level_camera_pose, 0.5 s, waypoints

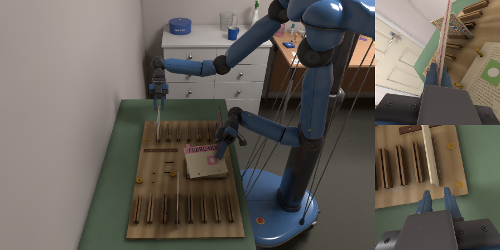R -144 872 1246, 0 85 -53, -100 -1 -1, 26. L 124 838 860, -41 27 -87, -38 82 43, 6. Base. Camera 973, 0 62 79, 100 0 0
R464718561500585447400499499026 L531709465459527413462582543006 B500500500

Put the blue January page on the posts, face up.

L535717479437524426500595531000
